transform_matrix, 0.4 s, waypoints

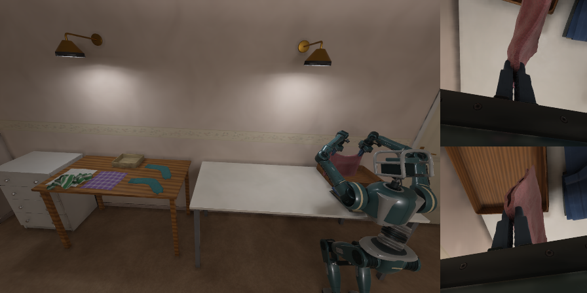R 523 -114 1127, 30 0 -95, -95 -1 -30, 5. L 525 122 1122, 29 0 -96, -96 -1 -29, 5. Base. Camera -965 1079 1790, 92 3 -40, 4 -100 3
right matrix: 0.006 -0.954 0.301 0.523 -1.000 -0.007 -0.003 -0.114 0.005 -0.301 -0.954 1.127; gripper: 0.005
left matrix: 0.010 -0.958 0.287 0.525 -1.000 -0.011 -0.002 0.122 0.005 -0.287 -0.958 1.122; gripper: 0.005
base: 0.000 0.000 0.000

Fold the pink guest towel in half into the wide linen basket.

right matrix: 0.005 -0.952 0.306 0.523 -1.000 -0.007 -0.003 -0.114 0.005 -0.306 -0.952 1.127; gripper: 0.000
left matrix: 0.009 -0.957 0.291 0.525 -1.000 -0.010 -0.002 0.122 0.005 -0.291 -0.957 1.122; gripper: 0.000
base: 0.003 -0.011 0.000
